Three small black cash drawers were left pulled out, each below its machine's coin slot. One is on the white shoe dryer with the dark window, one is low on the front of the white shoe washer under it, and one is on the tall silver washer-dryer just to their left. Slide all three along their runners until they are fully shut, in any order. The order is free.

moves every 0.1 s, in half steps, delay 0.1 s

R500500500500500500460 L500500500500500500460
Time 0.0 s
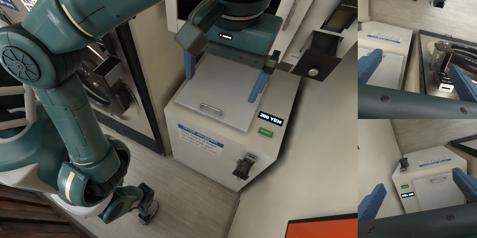C558 R519564308500600499413500549110e450540308 L438562357501600500413501549110e372544365

R512504505505502497460 L495512503502500500460
R530512511512504491460 L486532508502500500460
R548522519519504487460 L474552513503500497460
R562528525526506481463e514502507 L465568517505500497466
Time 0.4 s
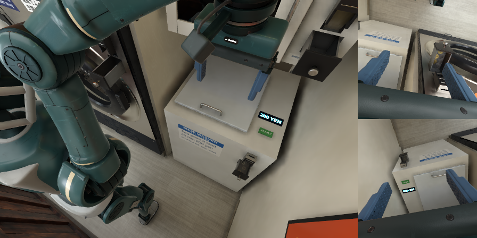C558 R525566310506600507414501551082e452540307 L435569359502600502413500549079e366544369

R572530529529508478500e518508520 L462576520505500497500e434502533
R573530529529510478500e522512529 L462578520505500497500e440506530
R575530528529508478500e524514531 L464578520505500497500e445508529
R575528528529508476500e525516533 L464578520505500497500e455518541
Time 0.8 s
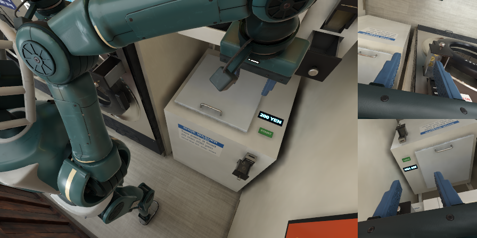C558 R540573316522594527418503557054e456542313 L427586363504600506413501549054e353545376

R573526529529508476500e524514523 L461576518506500499500e461526547
R573526529529508476500 L461576518508500498500e461524539
R573526527529508478500 L463576518507502496500e459520527
R574526524531510477500 L461578518505502497500e458518523
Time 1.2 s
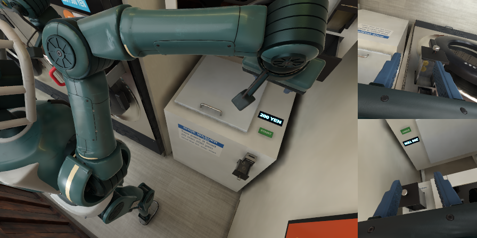C558 R556579322539581544422503562054e462544315 L419602367507599512413500550054e344550384

R574526524531510476500 L462578520505500497500e462518520
R573526527529508476500 L462578520505500497500e466520519
R568524524527508478500 L465572517506500499500e472520518
R561520521526508481500 L469562514506500499500e477516514
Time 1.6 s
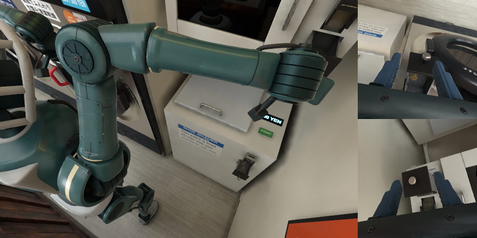C558 R572584327554562557427502568054e468544312 L411619371509598516413500550054e336554389

R548514517521506484500 L474550513e480512511
R535510514513504488500e523506500 L482536509501500498500
R519506510508502492500e514508507 L489520505502500500500
Re505504505 L495508503
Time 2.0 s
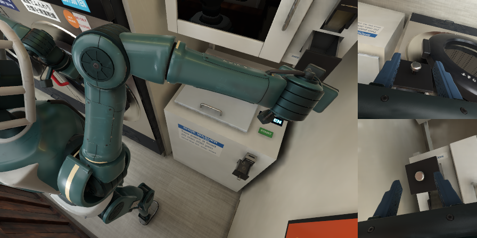C558 R580587330561550561429500571054e473545311 L407628373510598518413500550054e333556390

R502502500
hold
hold
R511504512 L508512514507500494500
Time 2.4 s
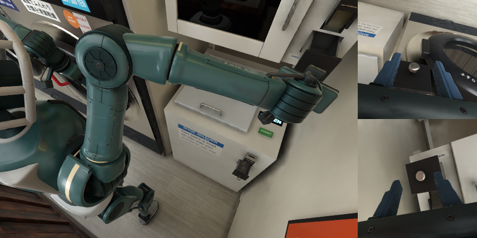C558 R580587330561550561429500571054e473546311 L406628374510598518413500550054e333556390

R532512529 L520532536520500489500
R543518540 L528538551527500485500
R541518547 L532530554527500485500
R534510553 L533516556528500482500e521490493
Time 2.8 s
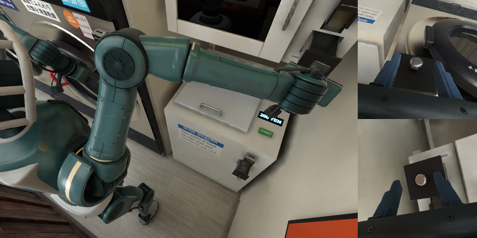C558 R588590338561550561429500570054e480550315 L412634383519592534413500550054e337555391

R531502558500500500500 L534506559528500482500e520488491
R535502563 L537502565528502482500
R538502569 L541500570528500482500e523514519
R538502567 L540500568528500482500e524522529
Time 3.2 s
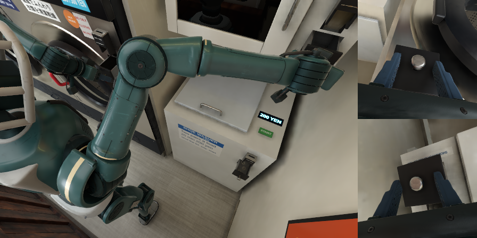C558 R595591351561550561429500571053e486557320 L419635397530580552413500550054e342555391

R534502559 L537500563529500484500
R527502549 L529500550527500485500
R522500538 L524498537523500486500
R515500527 L517498527516502490500
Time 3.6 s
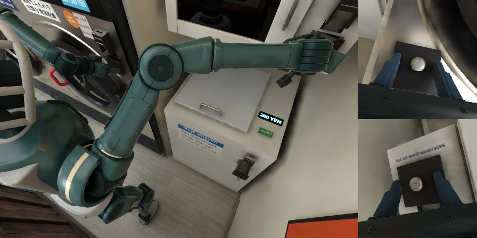C558 R601591361561550561429500571053e491562323 L425635407537566565413500549054e346558394

R508500516 L511500518
R507500511 L508500514502500500500
hold
hold
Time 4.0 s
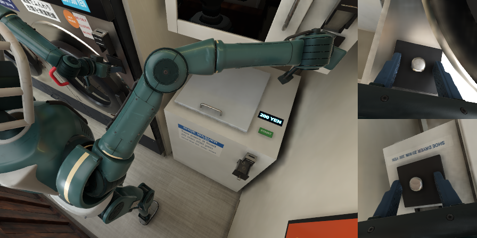C558 R602591363561550561429500570054e493565324 L426635408539562568413500549054e349559396

R492502486 L497500497493502504540
R477504458 L486498477486502510540
R459512428 L471496450479502514540
R447516406e456448466 L459490430473500515540
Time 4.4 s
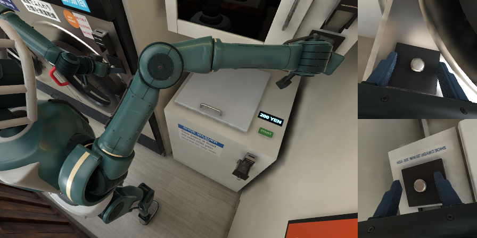C558 R597592355561550561429500570054e488559322 L423635404535570562413500550075e345557394

R446532404e463452460 L458486424470500518535
R450548412 L459484428470500518500
R455564421 L463482437472500518500e468494488
R458574424499498502500 L467482444475500515500e475498490
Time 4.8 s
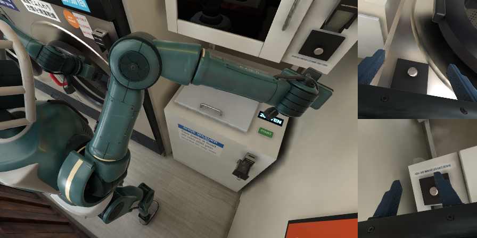C558 R587600337561550561429500571054e482551315 L415632390527584547413500550106e338556391

R464584433497498503500 L476484457480500511500e482500494
R469592442 L484490469486500508500
R473598451 L492494486
R476602457499498502500
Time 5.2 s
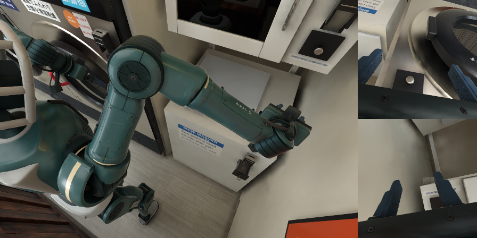C558 R579621322560551561429500570054e486550308 L411629381521591535413500550110e334555390

R479606460497498503500
R481608466 L500500500
R484608471499500502500e559540481
R485608475499500502500e562548478
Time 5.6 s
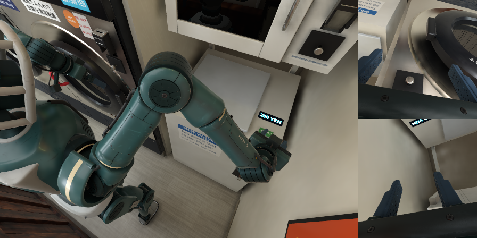C558 R575641315559553561428500569054e494555305 L411629381521591535413500550110e334555390

R488612476497500503500e563558482
R489612480
R492610484499498502500
R492612486497498503500
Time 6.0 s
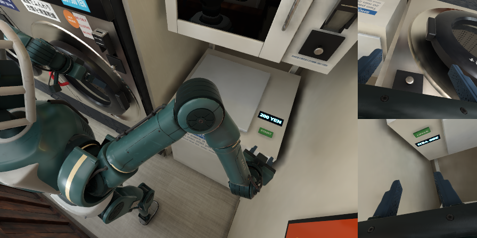C558 R572668310557555561427500569054e511572300 L411629381521591535413500550110e334555390

R493612487
R493614487497500503500
R493614489
R494608493499498502500
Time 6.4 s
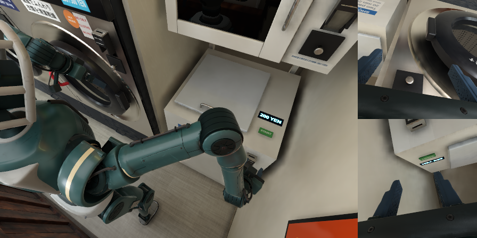C558 R570693307556557560427500568054e521590295 L411629381521591535413500550110e334555390

R496586493e519578501
R499560494496500501500e501578570
R496552499e490586598
R495550503499500502500e486586580
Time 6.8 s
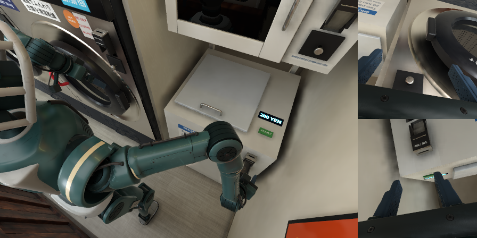C558 R569708306555559559426501568054e523609305 L411629381521591535413500550110e334555390

R498562499e477600564
R499584496499498502500e464628559
R496606499e453644541
R496616499497500503500e448642515 L500502500
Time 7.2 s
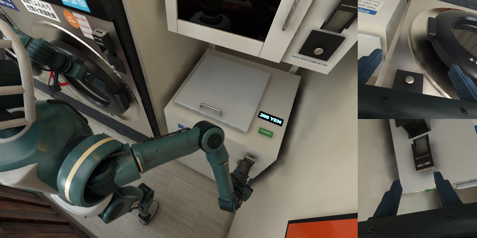C558 R569725305553560560425500567054e516635316 L411629381521591535413500550110e334555390

R498608499e449622495
R497588497499500502500e458592482
R498564499e470562481
R500530500
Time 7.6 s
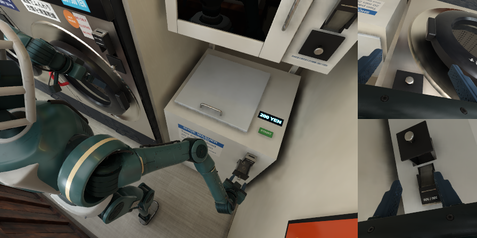C558 R568743305552561559425499566054e508653314 L411629381521591535413500550110e334555390

hold
hold
hold
hold
hold
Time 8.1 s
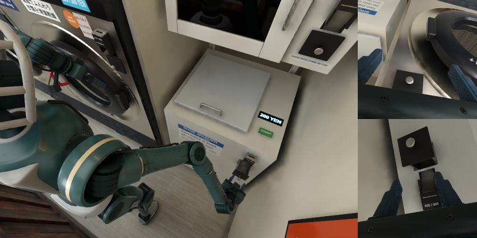C558 R569745305552561559425500567054e506657313 L411629381521591535413500550110e334555390

R502500500
hold
R502500500
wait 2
R500502500 L500504500
R500512500e499512502 L500514500e502512501
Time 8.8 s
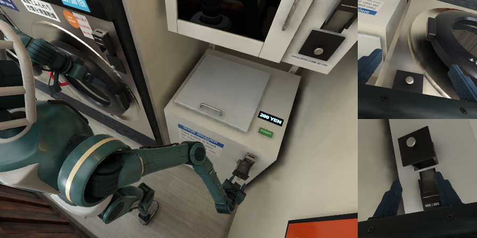C558 R569745305552561559425500567054e507657312 L411629381521591535413500550110e334555390

R500528500e499530502 L500528500e502530500
R500544500e498542500 L500544500e502542500
R500554500e499550494 L500552500e504544501
R500552500e499548494 L500552500e505544503
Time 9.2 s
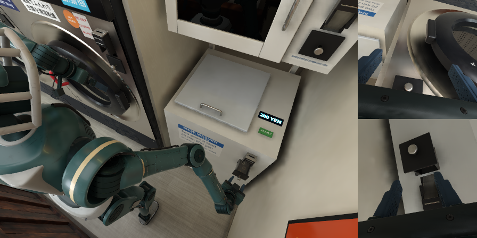C558 R569753305552561559425500567054e506665312 L411636381521591535413500550110e334563390

R500544500e500544500 L500544500e502542501
R500538500e501538504 L500538500e500542500
R500536500e501538504 L500536500e498540499
R500530500e502532508 L500530500e495540497
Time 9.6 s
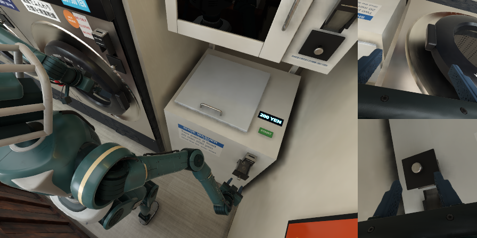C558 R569762305552561559425500567054e506674312 L411646381521591535413500550110e334572390

R500516500e502518508 Le495524497
hold
hold
hold
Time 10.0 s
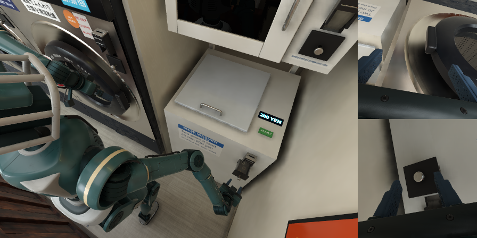C558 R569765305552561559425500567054e506676313 L411648381521591535413500550110e334575390

hold
R521512517
R538522536
R540524543
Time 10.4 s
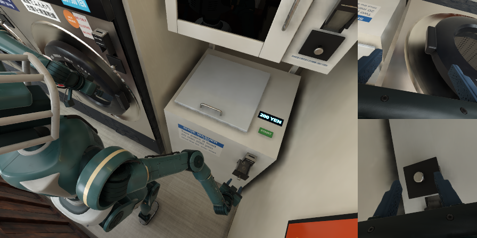C558 R572767308552561559425500566054e506678310 L411649381521591535413500550110e334575390

R533518547
R530510554
R533502557
R533500557
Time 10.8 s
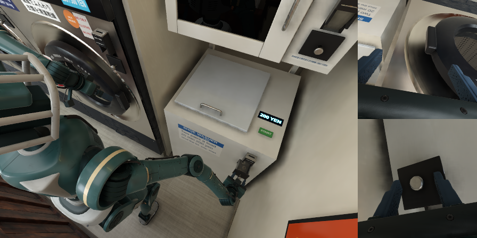C558 R579770318552561559425500567053e506680308 L411649381521591535413500550110e334575390

R530498552
R524498543
R517498533500500500500
R512500522
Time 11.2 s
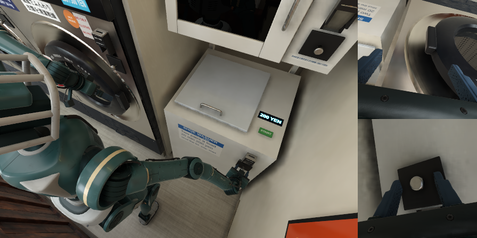C558 R585770329552562559425500567053e506681305 L411649381521591535413500550110e334575390

R508500514
hold
hold
hold
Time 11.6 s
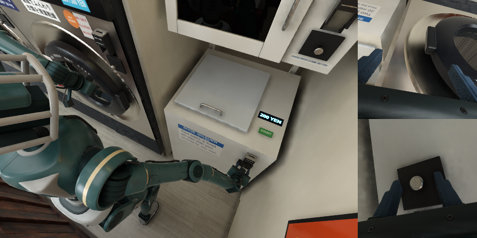C558 R586770330551562559425500566054e506682304 L410649381521591535413500550110e334575390

hold
R494498491501504498540
R479496466501504498540
R459490438500502500540
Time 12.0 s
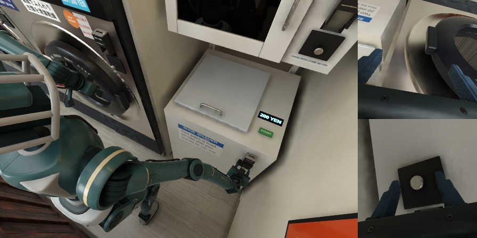C558 R584770327552561559425500566067e506680308 L411649381521591535413500550110e334575390

R447482421500500500540
R443472422500500500534
R444466428e501480529
R452466442
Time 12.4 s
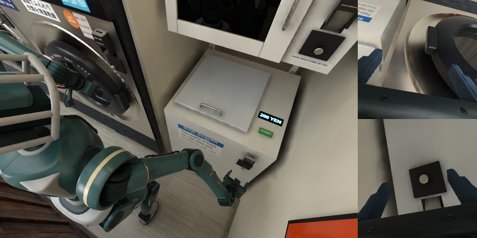C558 R574765312553561559425500567098e507676313 L411649381521591535413500550110e334575390

R465472460
R480484478
hold
hold
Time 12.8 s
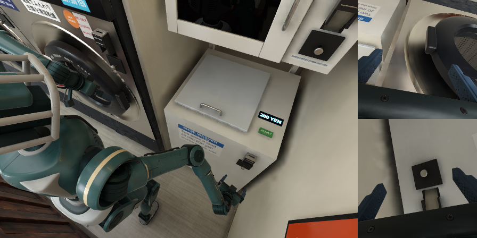C558 R567760305553562559425500567110e507673317 L411649381521591535413500550110e334575390

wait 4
R500502498
hold
hold
hold
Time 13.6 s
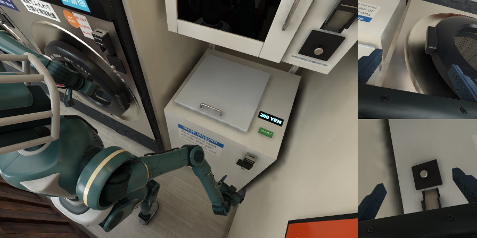C558 R567760305552562559425500566110e507673316 L411649381521591535413500550110e334575390

hold
hold
hold
hold
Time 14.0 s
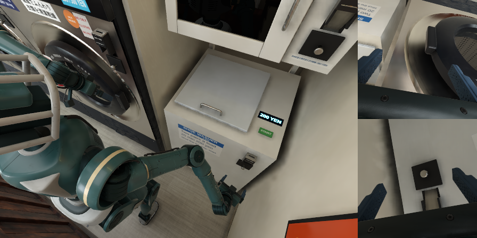C558 R567760305552562559425500566110e507673316 L411649381521591535413500550110e334575390

hold
hold
hold
hold
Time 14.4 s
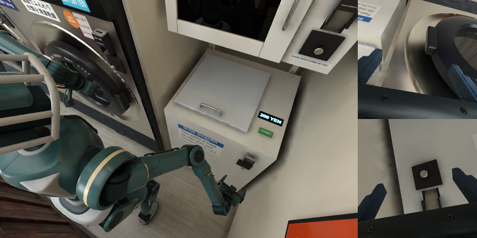C558 R567760305552562559425500566110e507673316 L411649381521591535413500550110e334575390

done
